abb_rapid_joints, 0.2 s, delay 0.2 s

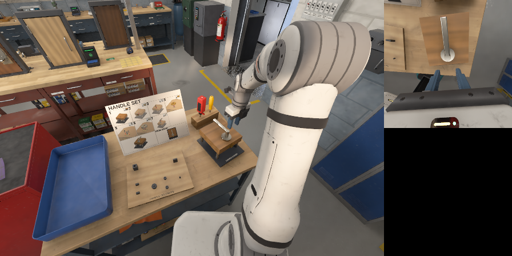R joints 4 20 111 0 49 -39, 537 -35 243, 0 1 -100, 57 -82 0, 38. Torso joints 598. Base. Camera 3 152 779, 68 2 -73, 3 -100 0
MoveAbsJ [4.4,20.3,110.8,0.4,48.9,-39.5], vmax, fine, tool0;
g_MoveTo 38.3;
Set_torso [598.3];
Set_base [0.0,0.0,0.0];

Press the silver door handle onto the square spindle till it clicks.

Stop;
